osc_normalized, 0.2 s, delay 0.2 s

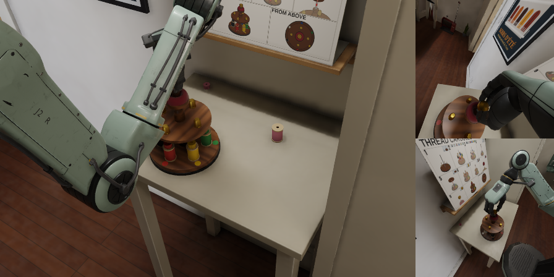R 478 203 226, -4 -3 -100, 26 97 -4, 21, tips 19 36 148, 30 76 150, 8 75 150, -13 51 67. Camera 41 -454 800, 44 56 -70, 73 -67 -8

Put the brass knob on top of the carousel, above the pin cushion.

[-0.003, 0.001, -0.015, 0.000, 0.000, 0.000, 0.89, 0.000, 0.000, 0.000, 0.000, 0.000, 0.000, 0.000, 0.000, 0.000, 0.000, 0.000, 0.000]
